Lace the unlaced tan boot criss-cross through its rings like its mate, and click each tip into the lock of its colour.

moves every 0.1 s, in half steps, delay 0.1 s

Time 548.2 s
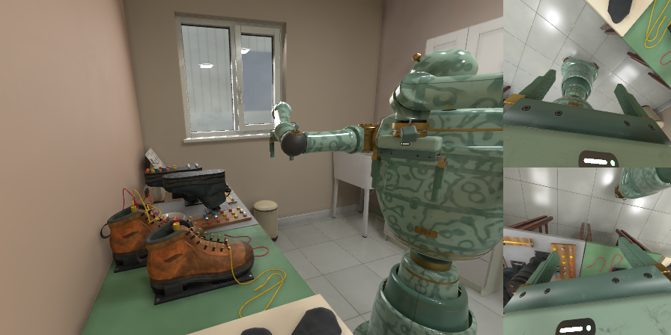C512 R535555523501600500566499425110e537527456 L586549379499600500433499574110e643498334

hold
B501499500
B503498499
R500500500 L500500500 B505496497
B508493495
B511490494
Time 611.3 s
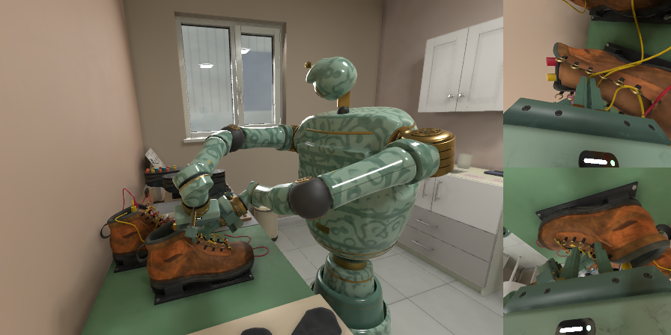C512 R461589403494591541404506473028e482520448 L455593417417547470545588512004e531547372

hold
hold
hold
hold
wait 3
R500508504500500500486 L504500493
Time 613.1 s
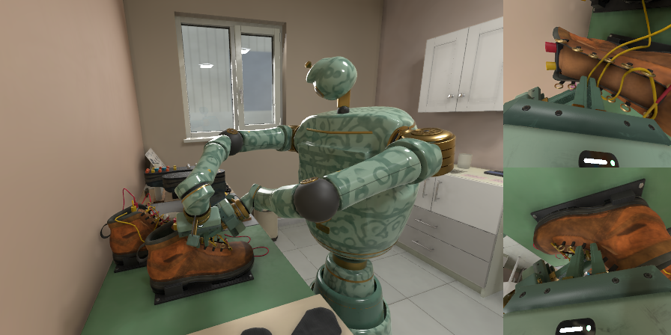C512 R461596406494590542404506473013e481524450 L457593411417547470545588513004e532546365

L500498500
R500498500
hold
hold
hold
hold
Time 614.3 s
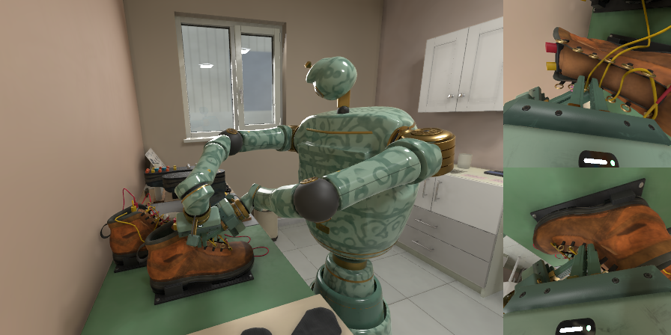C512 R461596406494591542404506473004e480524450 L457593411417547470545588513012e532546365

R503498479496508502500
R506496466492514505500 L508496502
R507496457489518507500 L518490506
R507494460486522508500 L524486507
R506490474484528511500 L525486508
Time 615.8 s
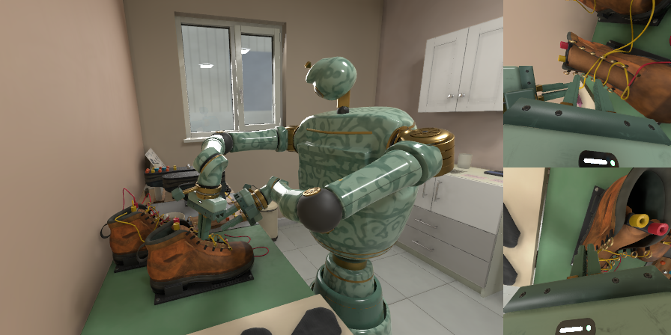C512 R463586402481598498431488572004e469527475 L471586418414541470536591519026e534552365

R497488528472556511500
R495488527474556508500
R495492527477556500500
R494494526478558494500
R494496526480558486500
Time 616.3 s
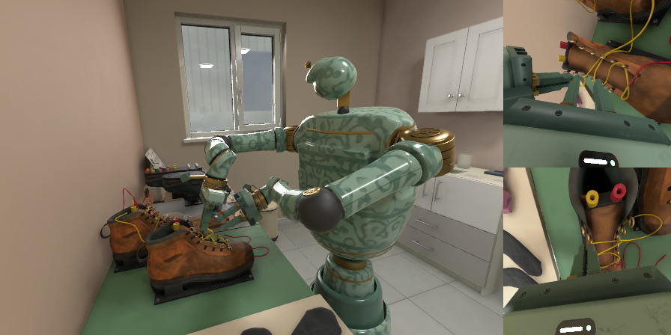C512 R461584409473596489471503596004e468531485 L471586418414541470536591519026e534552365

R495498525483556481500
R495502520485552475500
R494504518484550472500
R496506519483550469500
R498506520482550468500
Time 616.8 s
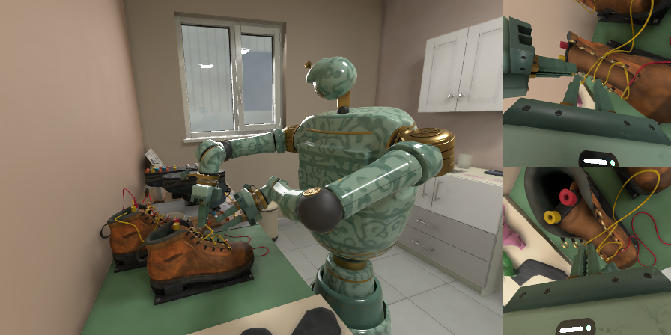C512 R459584415489598484527518595004e468539495 L471586418414541470536591519026e534552365

R499508518482550468500
R501508517483550469500
R501510517484550468500 L500498500
R503512518484550468500 L496498500
R501512517485548470500 L489496498
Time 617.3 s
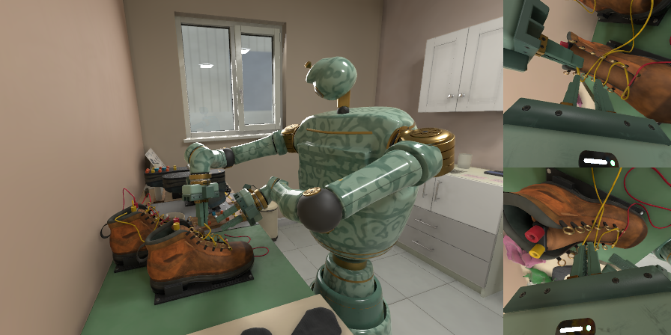C512 R459586419506596472568517572004e470547502 L471586418414541470536591519026e534551365

R503510515486542473500e520544533 L484496495
R506508510487534478500 L482494494
R505506508490524485500 L487496495
R502502504496514491500 L492496498
hold
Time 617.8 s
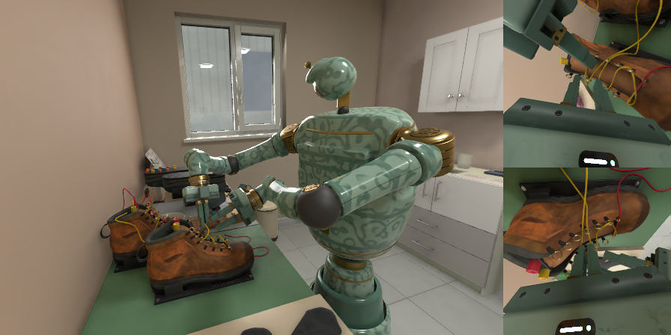C512 R459589423513590459589507545004e475557510 L467585417414541470536591519026e533550365

hold
hold
hold
L495502497500500500489
L487504495502500501500
L482506492
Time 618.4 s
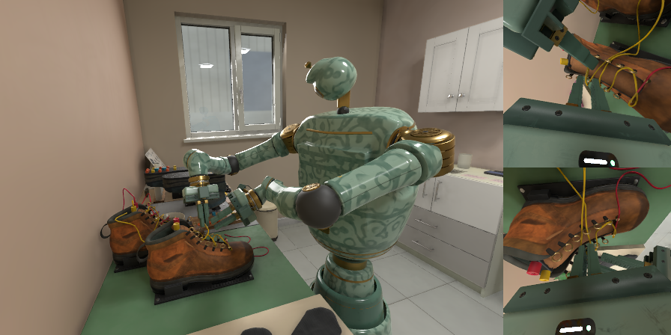C512 R459589423514590459589506544004e475557510 L466585416414541470536591519015e533549365

L480506491503502499500
L481506493503502499500
L483504493e498488499
L492504498502500501500e497492501
L498500499
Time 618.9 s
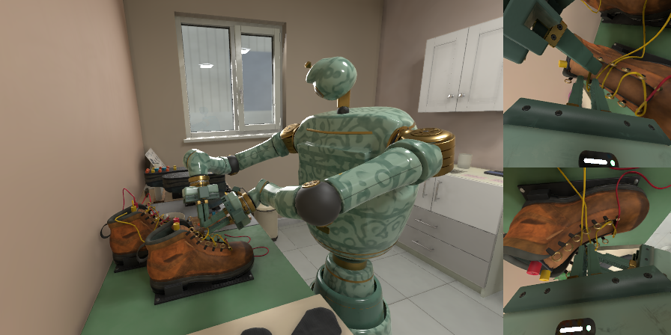C512 R459589423514590459589506544004e475557510 L461587414413541472536591521015e533547364

R502500501
L500498500500500500485
hold
hold
hold
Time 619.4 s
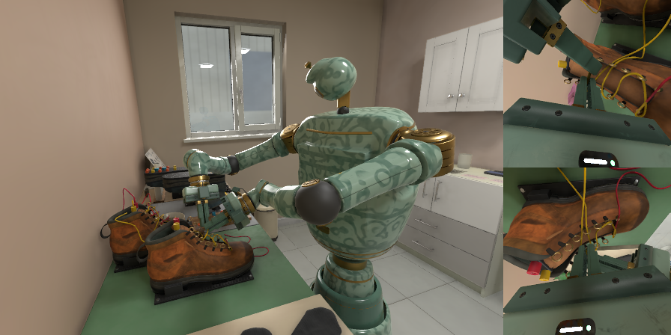C512 R459589423514590459589507544004e475557511 L461587414413541472536591521004e533547364

R502500501498500499510
hold
hold
hold
R499498502
R496492511500502500500
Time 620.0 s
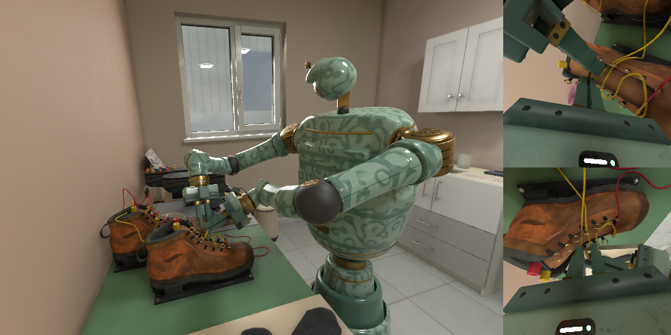C512 R459589423514590458589506544014e475557511 L461587414413541472536591521004e533547364

R493488524501506498500
R491490534501514494500 L497498498500504500500
R487496539502520489500 L490500497498510499500
R478492529502520489500 L481500493498516499500
R472488516502514492514 L476502493498518499500
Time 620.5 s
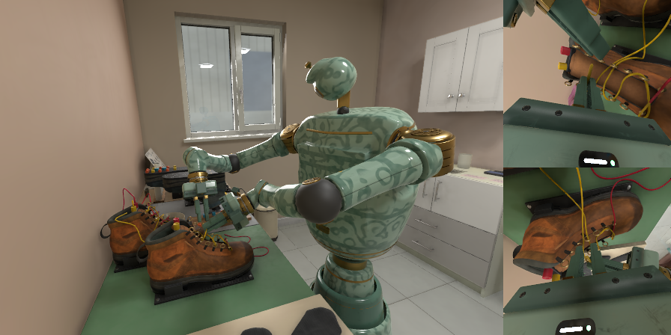C512 R456587431514589458594501533014e476556517 L459587414412541477538591518004e533544362

R470484503502508497500 L475500492498516499500
R473484498 L476500493498512499500
R480488495 L481498496
R486492496 L487498499500504500500
R494494499 L493498500500502500500
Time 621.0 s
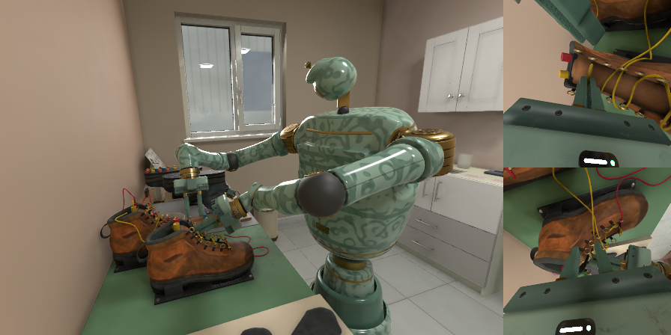C512 R449584430514590458595499530028e475554515 L453588412410542484540591514004e533541360

hold
hold
hold
R502506497500500500486 L498500508
R502514492500498500500 L494502515
R503518490 L492502521e491498523
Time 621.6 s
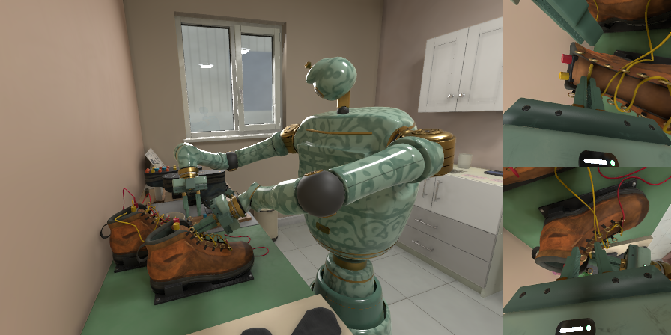C512 R449584430514590458595499530014e474554514 L452588413410542485540591513004e532541362

R501518491501498503500 L493500524
R502516492 L494498522
R502514492 L495498520
R503510495500498500500 L497498512
R501504498
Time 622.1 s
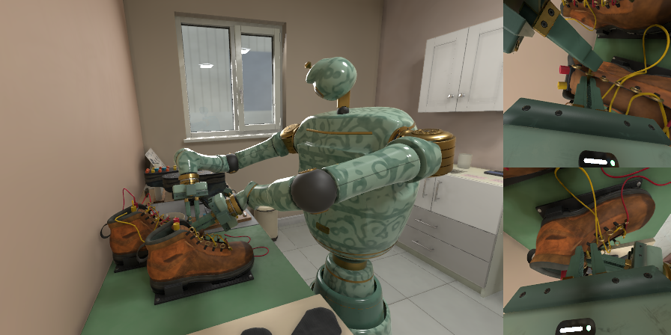C512 R449588428514590458595500531014e475556512 L450588418410542485540591513004e531541366

R500498500500500500500
R500498500500500500486
hold
hold
R502498501
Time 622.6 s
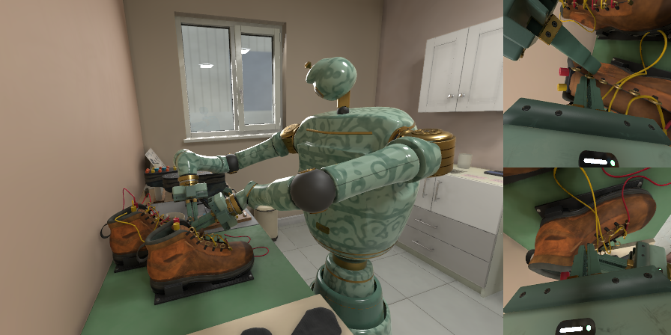C512 R449589427515590459595499532004e475556512 L450588419410542485540591513004e531541367

hold
hold
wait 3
L500498500500500500510
L500498500500500500508
hold
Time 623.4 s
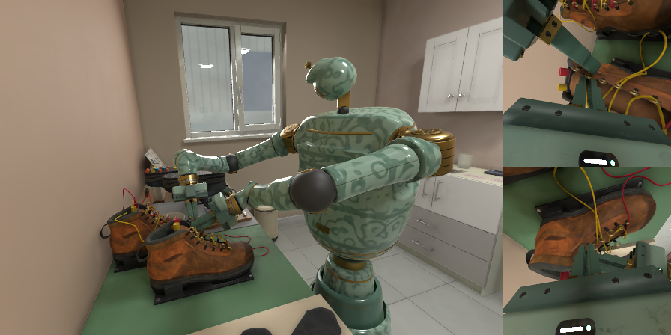C512 R449589427515590459595499532004e475556512 L450588419410542485540591513014e531541367

hold
R498498508501498503500
R492498518503492506500
R484496530504486509500 L508496502
R479496539506482510500 L517492503
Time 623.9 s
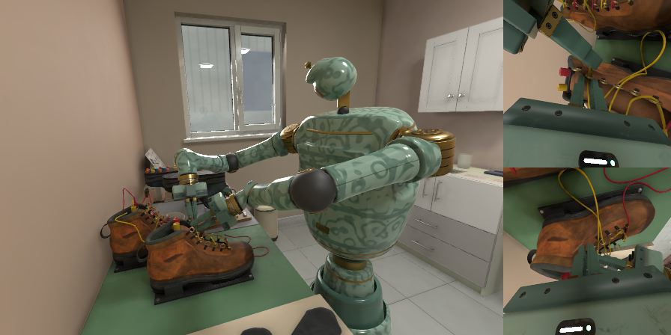C512 R448589430513591460593502536004e474555513 L450588419410542485540591513012e531541367

R482494538508478514500 L525488505
R490488529510470518500 L527488505
R497484517512462523500 L528488503497498501500
R502480508513454526500 L527488502495494501500
R506480501515450530500 L533486503490492501500e498504511
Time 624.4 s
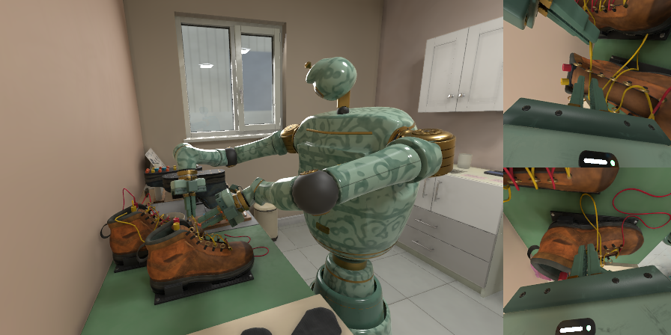C512 R445586437507596472576513563004e473547516 L457585419411541483539591513012e531542365

R508478498515450530500 L545482503485488503500e498510515
R511480490515448530500 L547482502484486504500e499518518
R513482487517448531500 L538486502488488505500
R512480484517448531500 L524490503492494502514
R513480482515448530500
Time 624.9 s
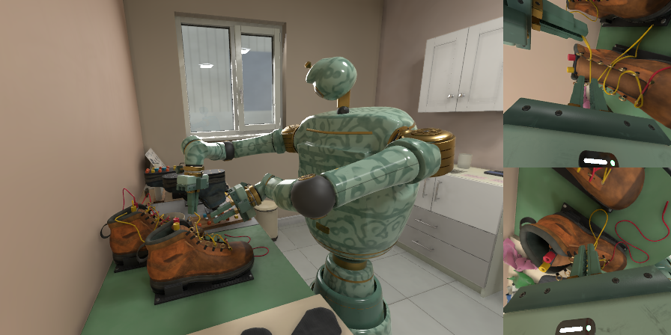C512 R447581434489598485534518592004e470539512 L466581420412536470537593506012e531545368

R515482479516448528500
R514484476516448528500
R515486474516446524500
R515488474518444520500
R514490476521444515500
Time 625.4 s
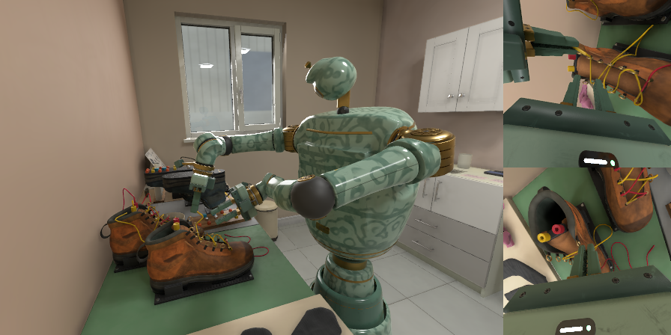C512 R450578428472595489483506598004e468532505 L467581420412536470537593505026e531545368

R517494475523444509500
R516498477525446501500
R516502477529448494500
R515502479532448489500
R515504479532450484500
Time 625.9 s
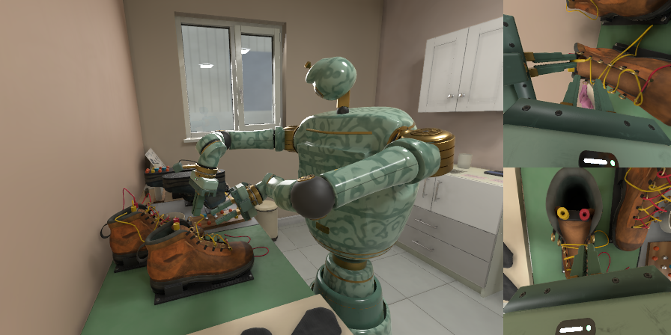C512 R453578422473596496442487580004e467527497 L466581420412536470537593505026e531545368

R514506480534452483500
R516508481534452483500
R517508482535452484500
R517508482535452484500
R516508484534452483500 L500498500
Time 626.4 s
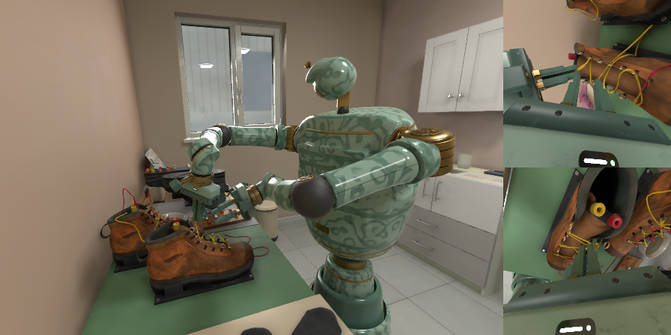C512 R456581417484597516411478540004e468520482 L466581420412536470537593505026e531545368

R516508484534452483500 L497496498
R516510484532454484500 L490494497
R514508485529458487500 L485494494
R512506488522466490500 L484494495
R510502492516476493500 L486494496
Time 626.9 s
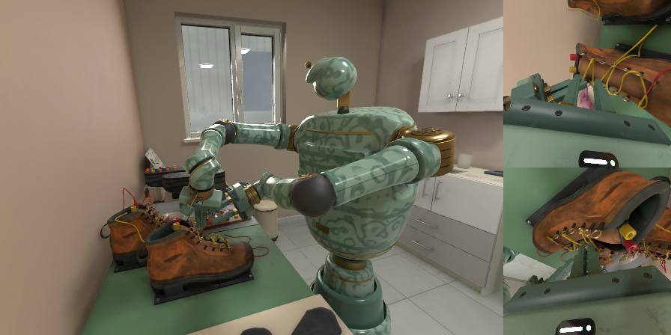C512 R459584413485592536401486494004e474516464 L464580419412536470537593505026e531544368

R508500495510486494500 L492496498
hold
hold
L502498501
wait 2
L496502500500498500489
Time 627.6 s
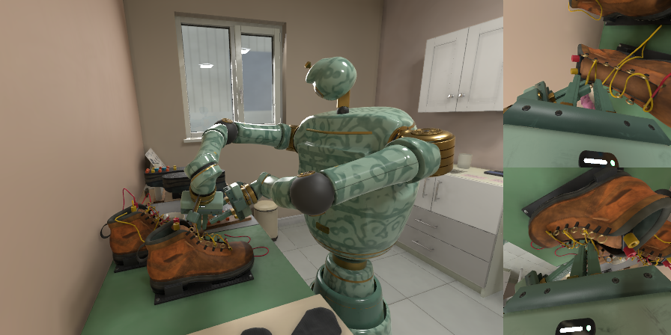C512 R460585412484590540402490484004e476515460 L462580419412536470537593505026e531543368

L488506497
L482508499497498501500
L480508498497498501500
L482508499499498502500
L486506496499498502500
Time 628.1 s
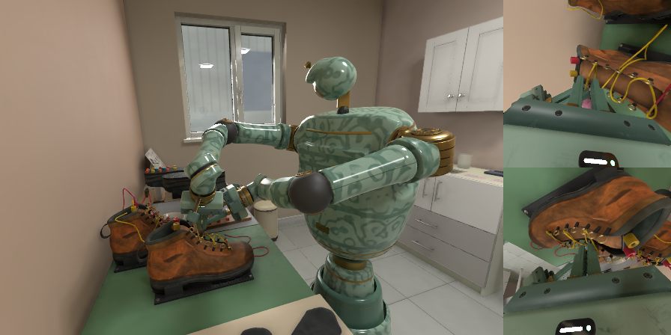C512 R460585412484590540402490484004e476515460 L459581418412536468536593505015e530543370

L494504499
hold
hold
L502498501500500500485
hold
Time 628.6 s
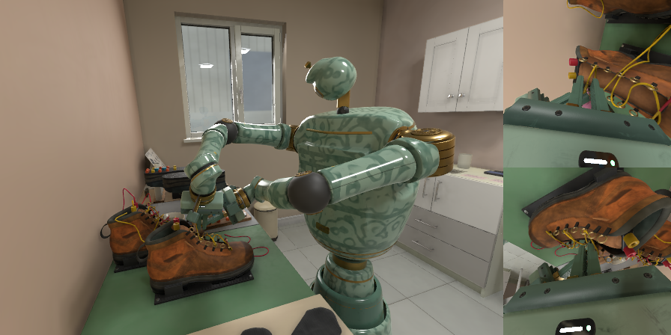C512 R460585412484590540402490484004e476515460 L456583418412535467536593505012e530544371

hold
hold
R505498499500502500510
hold
hold
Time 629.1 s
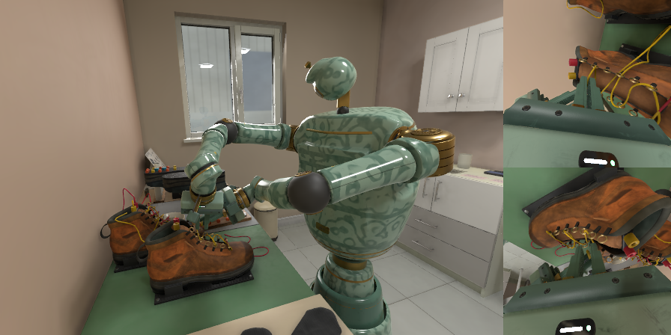C512 R460584412484590540402490484014e476515460 L456583418412535467536593505004e530544371

hold
R502498497
R505494487498498499500
R510488476499496497500 L501498498
R513488466500488496500 L498498496500496500500e497494505
R511492458502480492500 L494498494500494500500
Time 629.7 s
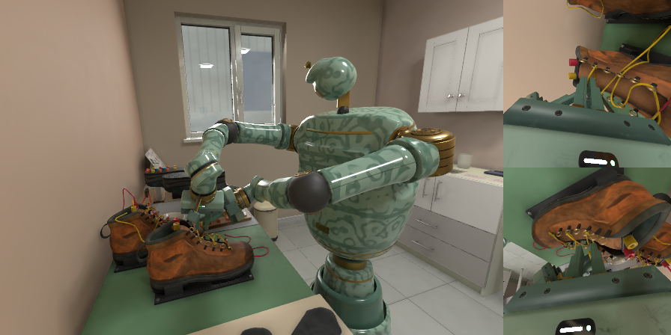C512 R461583410485590540402491483014e477515457 L456583418412535467536593505004e530544371

R500492461502478492500 L489498491503490499500
R486486469501484494514 L484498488503486499500
R477482480 L482498487502486501500
R478482487 L482498487502488501500
R482486492 L483496485502490501500
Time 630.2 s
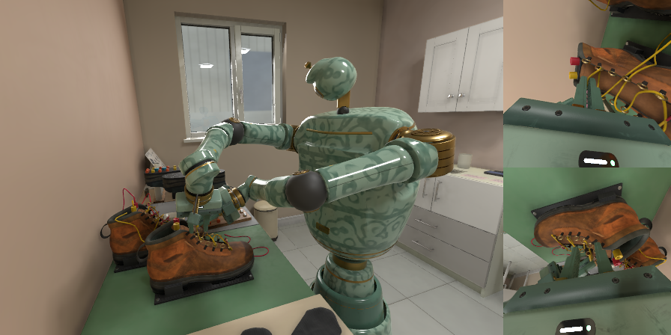C512 R459580401485591539405497470028e483514448 L452583416416536459536593510004e529544376

R488490493 L484496488
R492494498 L488498493
L491496495
L498498496500498500500
hold
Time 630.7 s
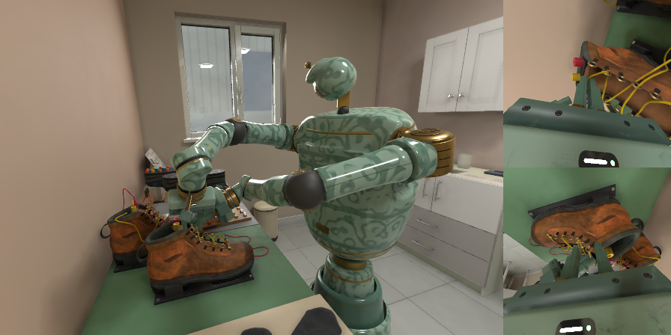C512 R456579400484591539405497470028e484514447 L449582413418537457535593512004e529544376

hold
R501506503500500500486 L502498489
R500514504 L502498480
R499520506 L504498474
R498522508 L506498471
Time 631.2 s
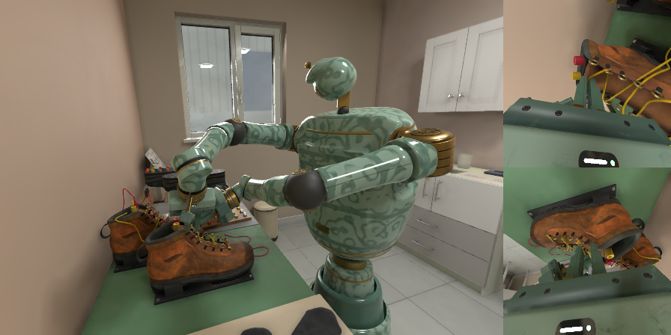C512 R456580400484591538405496469014e483515447 L449582412418537457535593512004e529544375

R499522506 L506496466e505494475
R498518503 L506496466e504492477
R499510502
hold
L501498491
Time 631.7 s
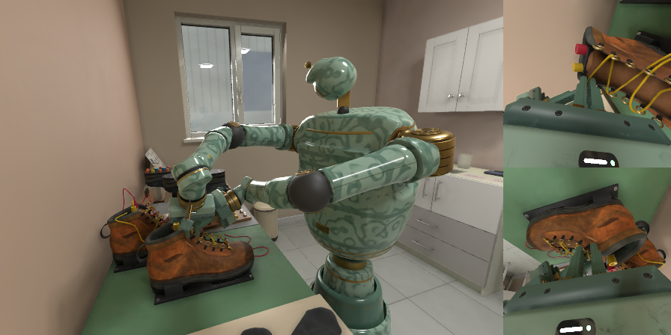C512 R455585402484591539405497470014e482518449 L451582407418537457535593512004e530543370

R503498499502500501486
hold
hold
hold
hold
hold
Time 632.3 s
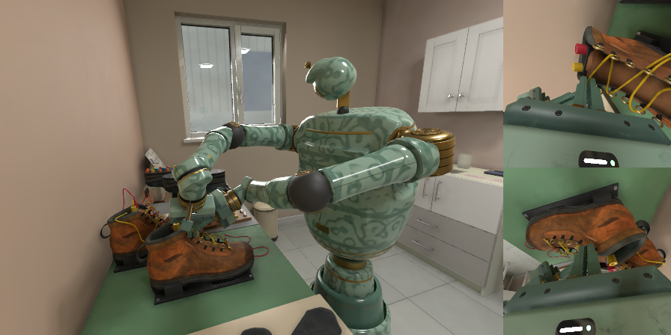C512 R455585402484591539405496470004e482518448 L451582407418537457535593512004e530543370

hold
L500498493499498502510
L500498493499498502508
R501498494498500499500
R505496484493504500500
R508494470487506502500 L504498500
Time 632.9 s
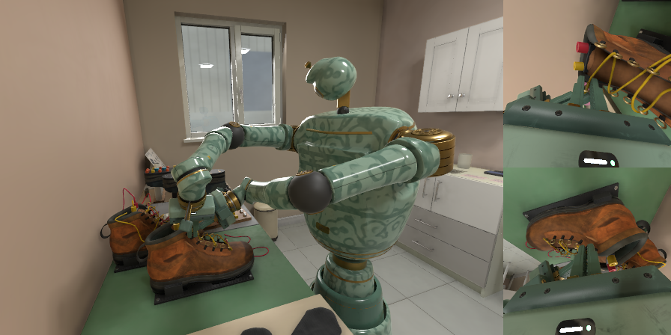C512 R456585401485591538404496471004e482518448 L451582406418536456535593512012e530543370

R510492455483508501500 L511494504
R515488444477508503500 L521490508
R516474442471512506500e495502509 L526488511
R515456446464516506500e484492523 L525486513
R510430455456520504500 L523488512
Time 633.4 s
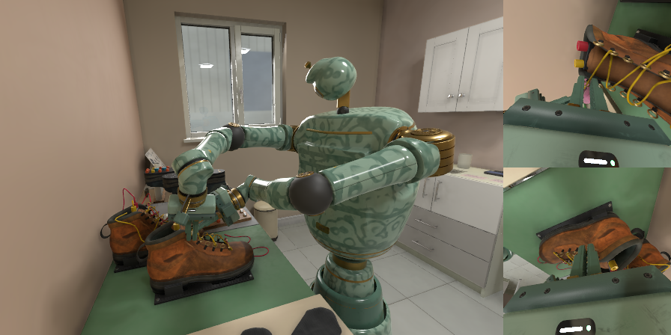C512 R458580391485597521402488484004e481518449 L455580409418536456535593512012e530544369

R507406465452522506500 L523490509
R505386473449524507500 L523490509
R504378477449524507500 L523490509
R502370478449524507500
R500366477448524509500 L507496500
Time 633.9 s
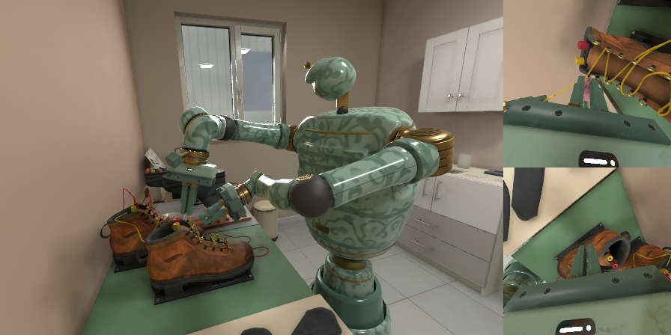C512 R457559386481597487402482510004e475512463 L460578411418536456535593512012e531545369

R498366480447526508500
R497368485445528507500
R495374488447526508500e492490537
R495376488451524508500 Le497494501
R496376486454524508500
